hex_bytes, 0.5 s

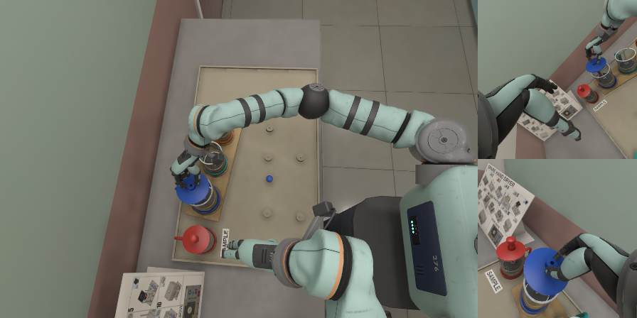R -181 734 178, 11 91 -41, -96 0 -27, 8, tips 14 26 104, 13 55 105, 5 37 53. L -4 543 3, 0 100 0, 100 0 -7, 81, tips 13 10 103, 18 -89 104, 3 -90 105. Base. Camera 1854, -6 95 32, 100 7 0

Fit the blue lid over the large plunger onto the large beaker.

7D27F985B7C66C97E3FFF800800800800800800800800800800800800800800800000800800800800800800800800800800800800
